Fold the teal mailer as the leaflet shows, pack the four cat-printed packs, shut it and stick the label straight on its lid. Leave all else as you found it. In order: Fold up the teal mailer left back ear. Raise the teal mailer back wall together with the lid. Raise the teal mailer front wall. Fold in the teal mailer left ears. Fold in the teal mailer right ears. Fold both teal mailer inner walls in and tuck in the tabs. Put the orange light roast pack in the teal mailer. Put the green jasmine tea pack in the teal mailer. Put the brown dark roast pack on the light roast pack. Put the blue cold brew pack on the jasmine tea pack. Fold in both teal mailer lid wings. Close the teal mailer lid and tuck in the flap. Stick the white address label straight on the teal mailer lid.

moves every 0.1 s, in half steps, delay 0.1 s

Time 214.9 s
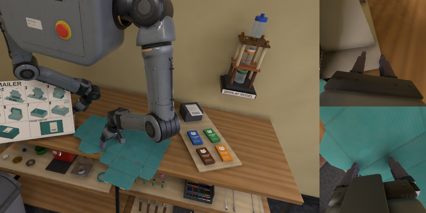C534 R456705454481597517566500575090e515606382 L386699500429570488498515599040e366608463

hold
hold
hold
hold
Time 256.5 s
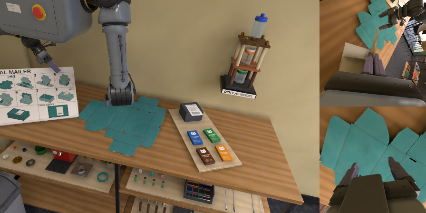C534 R452691522489597524590500543090e475607427 L369646534567571478527450418007e280579488

R561508489500510500500 L494502586502514500500e517480601
R561508491502510500500 L496502580502514502500e525486589
R561508489502510500500 L500502572500512502500e530486580
R559508489500510500500 L499502564500510500500e530484572
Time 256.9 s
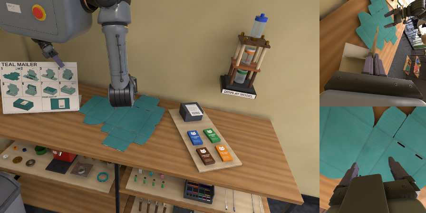C534 R465693520490596525593500536090e476607424 L367646552565571472518450416007e283575511

R548506492500508500500 L499502556502510500500e527484559
R536504496500506500500 L500502546502508500500e524486547
R518502497 L501502524
L500502506
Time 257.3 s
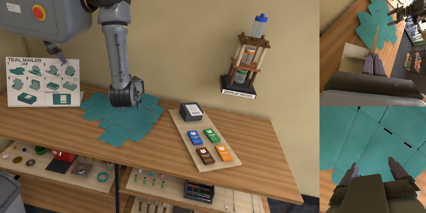C534 R475694519492596526595500531090e477606423 L367646563563571468513450415007e290571526

hold
R500500500
hold
hold
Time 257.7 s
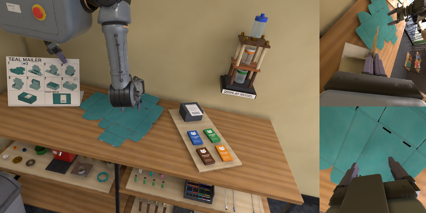C534 R475694519492596526595500531090e477606423 L367646564563571468513450414007e290571526

hold
hold
hold
L500500498
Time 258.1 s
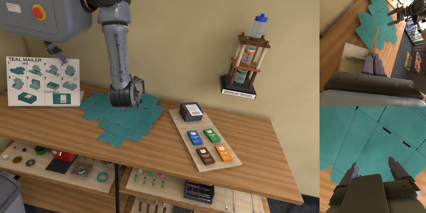C534 R475694519492596526595500531090e477606423 L367646564563571468513450414007e290571526

hold
hold
hold
hold
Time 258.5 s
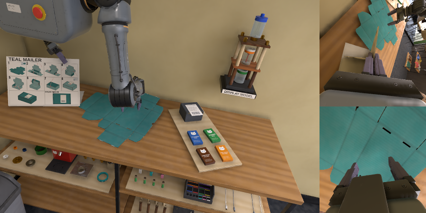C534 R475694519492596526595500531090e477606423 L367646564563571468513450414007e289571526

hold
hold
hold
hold
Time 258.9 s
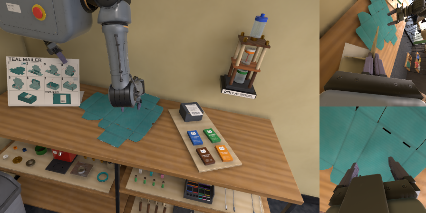C534 R475694519492596526595500531090e477606423 L367646563563571468513450414007e289571526

hold
hold
hold
hold
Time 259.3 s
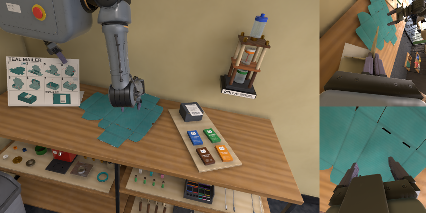C534 R475694519492596526595500531090e477606423 L367646563563570468513450415007e289571526

hold
hold
hold
hold
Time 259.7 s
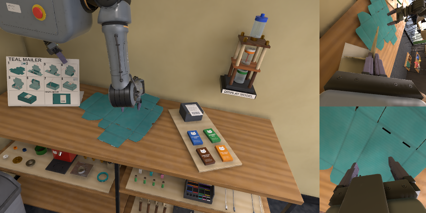C534 R475694519492596526595500531090e477606423 L367646563563571468513450414007e289571526

hold
hold
hold
hold
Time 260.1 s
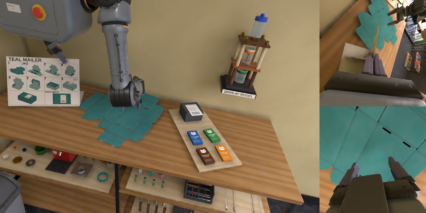C534 R475694519492596526595500531090e477606423 L367646563563571468513450414007e289571526

hold
hold
hold
hold
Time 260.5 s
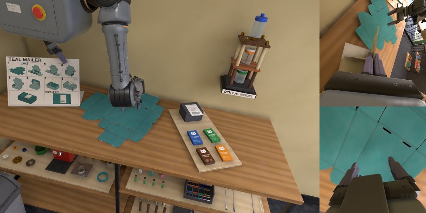C534 R475694519492596526595500531090e477606423 L367646563563571468513450415007e289571526

hold
hold
hold
hold
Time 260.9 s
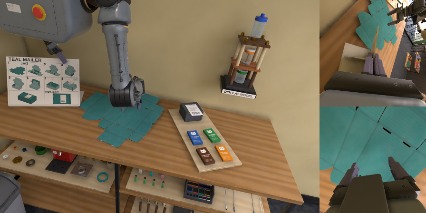C534 R475694519492596526595500531090e477606423 L367646563563571468513450415007e289571526

hold
hold
hold
hold
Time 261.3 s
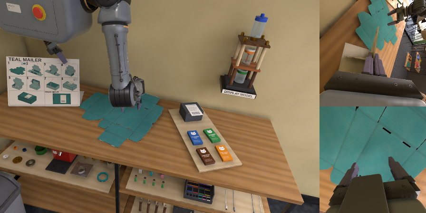C534 R475694519492596526595500531090e477606423 L367646563563571468513450414007e289571526

hold
hold
hold
hold
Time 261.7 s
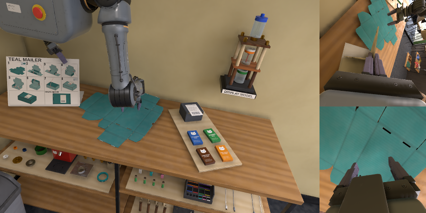C534 R475694519492596526595500531090e477606423 L367646563563571468513450415007e289571526

hold
hold
hold
R501532510500496500500 L500502500
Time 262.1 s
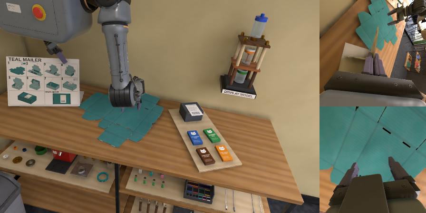C534 R475694519492596526595500531090e477606423 L367646563563571468513450414007e289571526

R501562518500492500500 L500504500e500494506
R501554514 L500506500e498490508
R500534502 L500508500e500494506
R498524496 Le500498502
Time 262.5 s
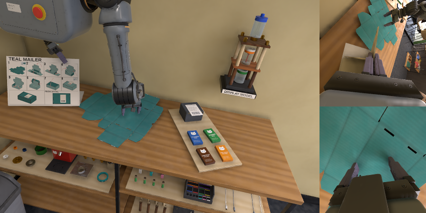C534 R475703522491596526594500534090e479607429 L367646564563571468513450415007e289570527

R498526492500500502500
R497520478500504504500
R496518462498510502500
R493518444496514502500
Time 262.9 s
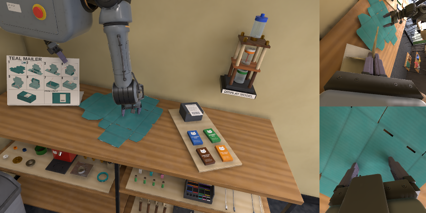C534 R476704521492596528595499533090e479607428 L367646565563570468513450415007e289569527

R490518429496516502500
R486518421496518502500 L501512488502500502500
R486518421494520502500
R482516415494520500500
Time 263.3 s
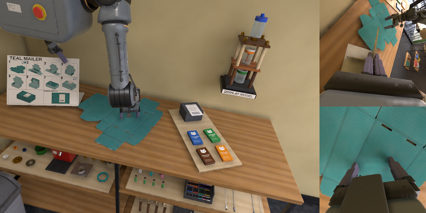C534 R474705510495595529598500519090e476604417 L367646564563570466511449415008e290569528

R479516411494522500500
R473516406494522500500
R469516406496522500500
R463516408496524502500
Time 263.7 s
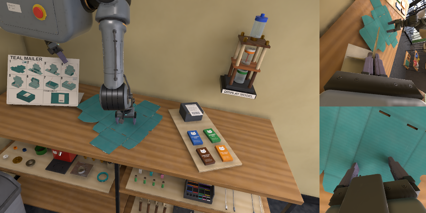C534 R470705497499596529600500505090e472600408 L368646564563570465511448415008e290569528

R456516412494524502500
R448516415494526502500
R446516421496526502500
R442516421496524502500
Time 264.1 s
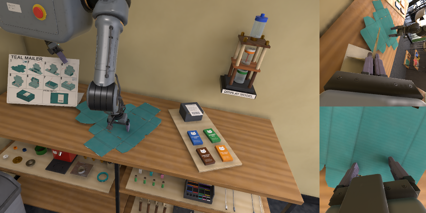C534 R463705483505595529599499486090e464594398 L368646564562570465509449415008e290569528

R438516423494524502500 L496512498
R438516427494524504500
R437516433496522504500
R439516437496520504500
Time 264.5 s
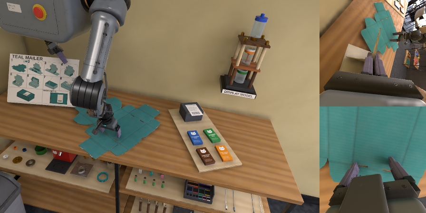C534 R451705470510595528595500467089e452588392 L368646563562569464508449414009e291569529

R441516445496520504500
R504500504500500500500 L498500500500500500500
hold
hold
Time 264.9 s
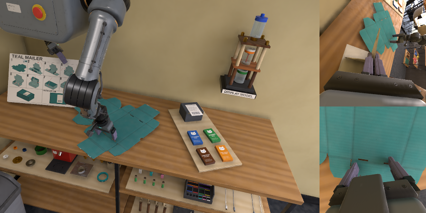C534 R449705468511595528594499466090e451587391 L367646562563568463506448415008e291570529

hold
hold
hold
hold
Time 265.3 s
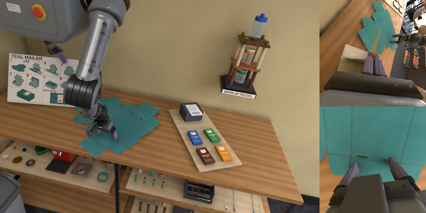C534 R450705468510596528594500466090e451587391 L367646563563569464507449414007e291570529

hold
hold
hold
hold
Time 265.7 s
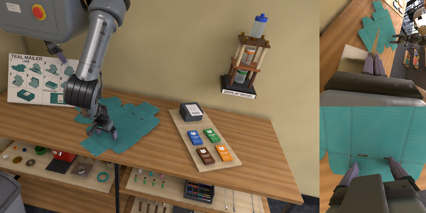C534 R450705468510596528594500466090e451587391 L367646563563569464507449414007e290569529

hold
hold
hold
hold
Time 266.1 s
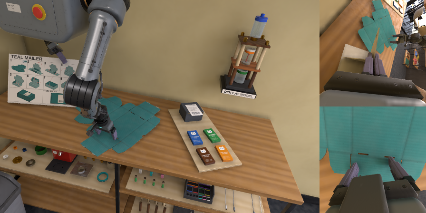C534 R450705468510596528594500466090e451587391 L367646563563569464507449414007e290569529

hold
hold
hold
hold
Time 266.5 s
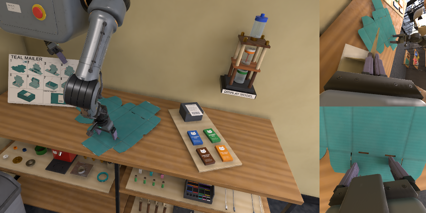C534 R450705468510596528594500466090e451587391 L367646563563569464507449414007e290570529

hold
hold
hold
hold
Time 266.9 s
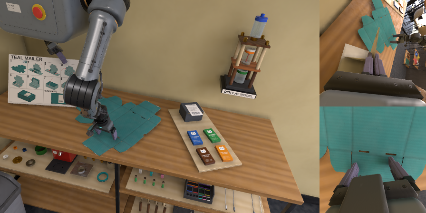C534 R450705468510596528594500466090e451587391 L367646563563569464507449414007e291569529

hold
hold
hold
hold
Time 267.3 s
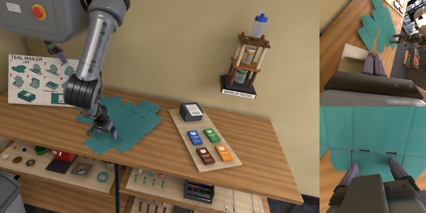C534 R450705468510596528594500466090e451587391 L367646563563569464507449414007e290569529

hold
hold
hold
hold
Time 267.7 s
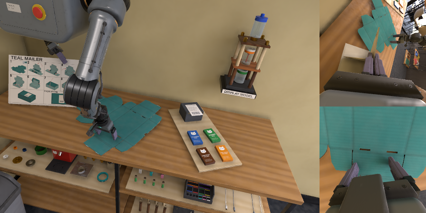C534 R450705468510596528594500466090e451587391 L367646563563569464507449414007e290570529

hold
hold
hold
L500500500
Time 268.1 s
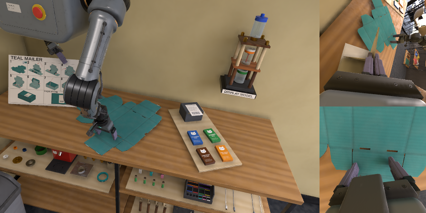C534 R450705468510596528594500466090e451587391 L367646563563569464507449414007e291570529

hold
hold
hold
hold
